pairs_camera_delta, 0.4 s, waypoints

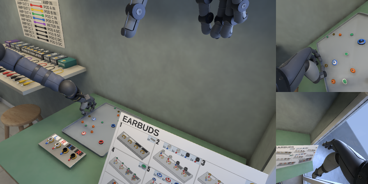R 45 -82 223, -6 87 49, 93 -13 34, 96, tips 15 -12 123, 21 106 124, 4 106 125, -13 107 122, -28 104 102. L -268 114 970, -6 87 49, -48 40 -78, 6, tips 17 -32 106, 18 -63 107, 7 -43 74, -9 -40 66, -21 -39 60. Base. Camera 618, 6 -87 -49

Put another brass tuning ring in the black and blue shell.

R: position x=+0 y=+0 z=+0 | L: position x=-1 y=+24 z=+12 rotation rx=+0.1 ry=+0.0 rz=-0.1 grip=-1 thumb thumb_x=+0 thumb_y=+0 thumb_z=+0 middle middle_x=+0 middle_y=+0 middle_z=+0 ring ring_x=+0 ring_y=+0 ring_z=-1 little little_x=+0 little_y=+0 little_z=+0 | base forward=+0 left=+0 turn_left=+0.0
